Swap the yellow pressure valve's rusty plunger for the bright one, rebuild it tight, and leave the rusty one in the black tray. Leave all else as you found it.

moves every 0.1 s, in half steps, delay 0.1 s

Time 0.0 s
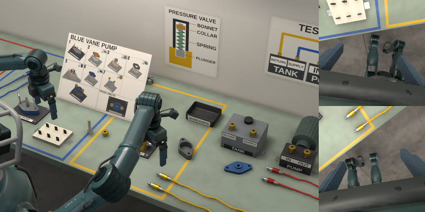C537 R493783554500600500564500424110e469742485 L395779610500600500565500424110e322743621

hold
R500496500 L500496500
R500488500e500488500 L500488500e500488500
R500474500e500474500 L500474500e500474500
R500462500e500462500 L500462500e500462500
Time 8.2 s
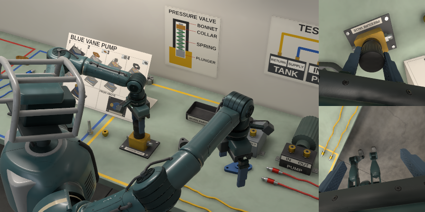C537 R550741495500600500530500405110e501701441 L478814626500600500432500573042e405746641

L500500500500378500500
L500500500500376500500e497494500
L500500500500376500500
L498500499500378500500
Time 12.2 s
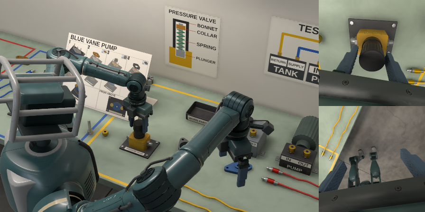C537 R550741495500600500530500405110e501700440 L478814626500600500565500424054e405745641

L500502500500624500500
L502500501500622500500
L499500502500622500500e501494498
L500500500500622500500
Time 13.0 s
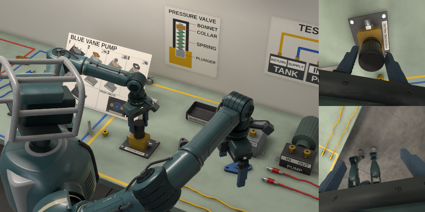C537 R550741495500600500530500405110e501701441 L478814626500600500411500454054e405746641

L499500502500622500500
L502500501500624500500
L500502500500622500500
L500500500500614500460
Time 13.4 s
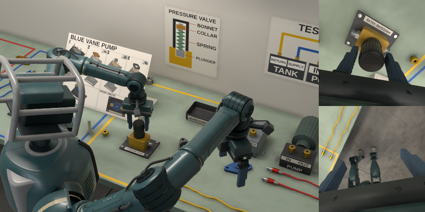C537 R550741495500600500530500405110e501700440 L478814626500600500409500541054e405746641

L500500500500572500460
L500500500500528500460
L500500500500504500460
L499500502500492500490e501490498
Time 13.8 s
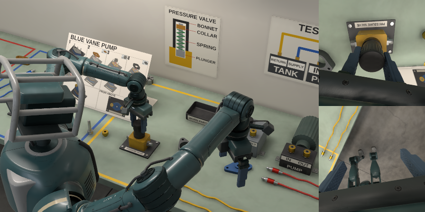C537 R550741495500600500530500405110e501700440 L478814626500600500426500568043e405746641

L499500502500450500490
L500500500500404500490
L499500502500382500500
L499500502500378500500
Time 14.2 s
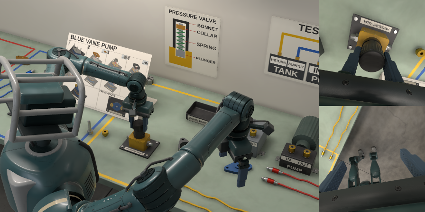C537 R550741495500600500530500405110e501701440 L478814626500600500400500507043e405746641

L499498502500376500500
L499498502500378500500e501494498
L499498502500378500500
L499498502500378500500
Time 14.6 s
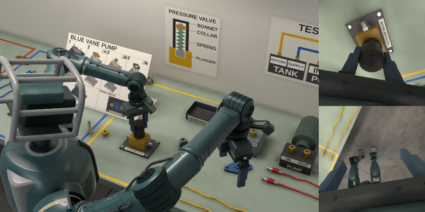C537 R550741495500600500530500405110e501701441 L478814626500600500425500434043e405745641

L499498502500378500500
L499498502500376500500
L499498502500376500500e500498500
L499498502500378500500
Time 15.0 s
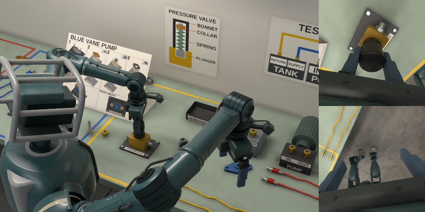C537 R550741495500600500530500405110e501701440 L479814626500600500505500400043e405746641

L499498502500378500500
L499496502502376501500
L499496502502376501500e501492498
L499496502500376500500
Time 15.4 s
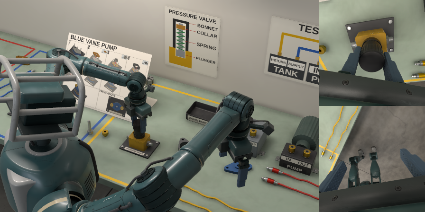C537 R550742495500600500530500405110e501701440 L478814626501600500587500451043e405745641

L499496502500378500500
L499496502500378500500
L499496502500378500500
L499496502500376500500e504492498
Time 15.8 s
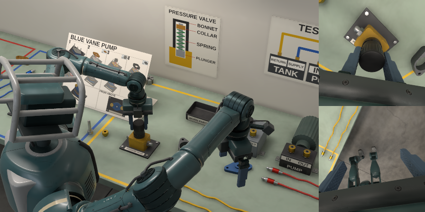C537 R550741495500600500530500405110e501701441 L478814626501600500596499527043e405746641

L499496502500376500500
L499496502500384500500
L499496502500428500500
L499496502500472500500
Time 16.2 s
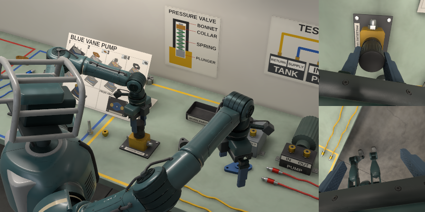C537 R550741495500600500530500405110e501701441 L478814626501600500552500586043e405745641

hold
hold
L500496500500502500511
hold
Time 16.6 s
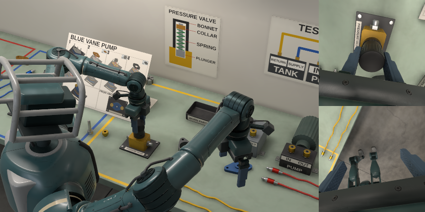C537 R550741495500600500530500405110e501701441 L478814626500600500549499587051e405745641

hold
hold
L500500500499508502500
L500500500500550500500
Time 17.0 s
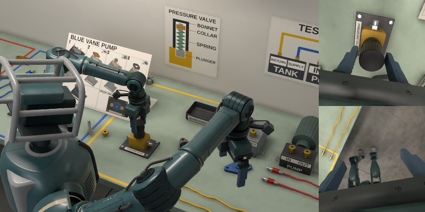C537 R550741495500600500530500405110e501701441 L478813626500600500551500586054e405745641

L500500500500596500500
L498500499500618500500
L500500500500622500500e500496500
L500502500500622500500
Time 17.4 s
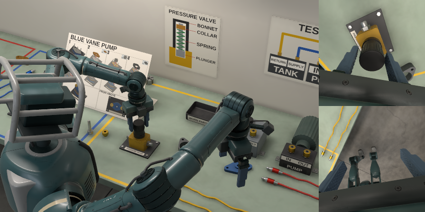C537 R550741495500600500530500405110e501701441 L478813626500600500597500525054e405746641

L500500500500622500500
L500502500500622500500
L500500500500624500500
L500500500500624500500e500498500
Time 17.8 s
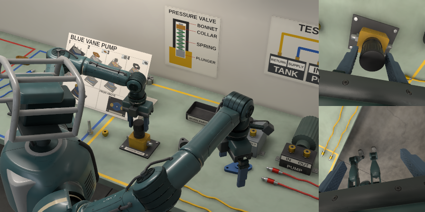C537 R550741495500600500530500405110e501701440 L478814626500600500580500440054e405746641

L500500500500622500500
L500500500500622500500
L500500500499622502500e500498500
L500500500499622502500
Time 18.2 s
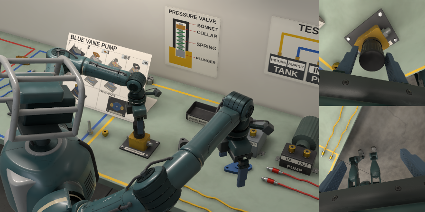C537 R550741495500600500530500405110e501700440 L478814626500600500503500400054e405746641

L500500500500622500500
L500502500500622500500e500498500
L500500500500622500500
L500500500500624500500
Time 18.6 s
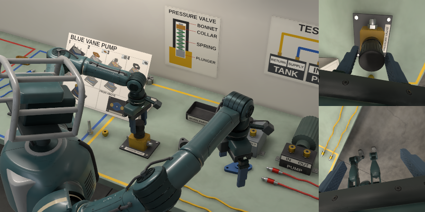C537 R550741495500600500530500405110e501700440 L478814626500600500417500444054e405746641

L499502502500624500500
L500500500498624499500e498496499
L500500500500622500500
L500498500500622500500
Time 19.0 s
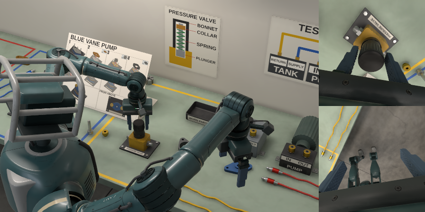C537 R550741495500600500530500405110e501701440 L478814626500600500405500530054e405745641

L500500500500614500460
L500502500500574500460
L500502500500528500460
L497502500500504500490
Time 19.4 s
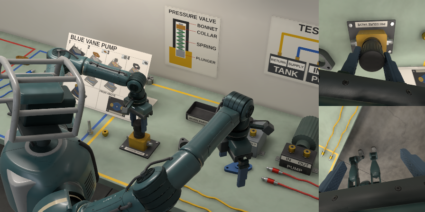C537 R550741495500600500530500405110e501701441 L479814626500600500427500568044e405746641

L497502500500490500490
L497502500499450502490e503496500
L497500500500404500500
L497500500500380500500
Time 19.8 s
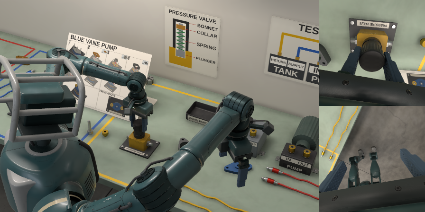C537 R550741495500600500530500405110e501700440 L478814626500600500404500529044e405746641

L497500500500376500500
L497500500500376500500e501496498
L497500500500374500500
L497500500500374500500
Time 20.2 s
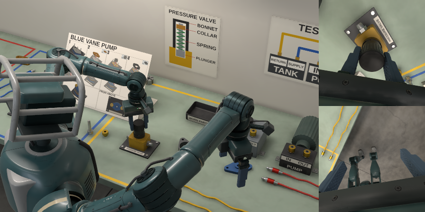C537 R550741495500600500530500405110e501700440 L478814626500600500417500444044e405745641

L497500500500376500500
L499500502500374500500e501494498
L499498502500374500500
L499498502500376500500
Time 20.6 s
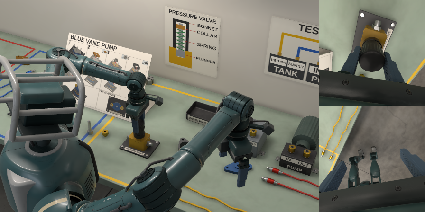C537 R550741495500600500530500405110e501701441 L478814626500600500493500400044e405745641

L499498502500376500500
L499498502500376500500
L499498502500374500500
L499498502500374500500e501492498
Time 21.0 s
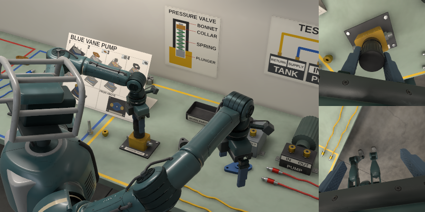C537 R550741495500600500530500405110e501701441 L478814626501600500574500432044e405746641

L499498502500376500500
L499498502500376500500
L499498502500374500500
L499496502500374500500
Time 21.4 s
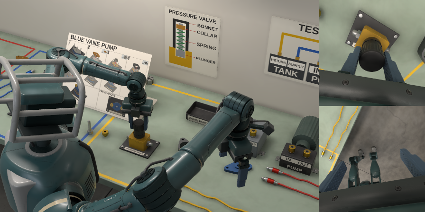C537 R550741495500600500530500405110e501701441 L478813626501600500599499515044e405745641

L499496502500376500500
L499496502500376500500e497494500
L499496502500382500500
L499496502500424500500
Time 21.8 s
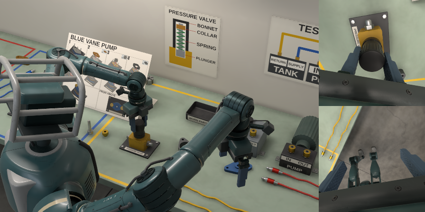C537 R550741495500600500530500405110e501700440 L479813626500600500561500579044e405745641

hold
hold
hold
L497496500500498500510
hold
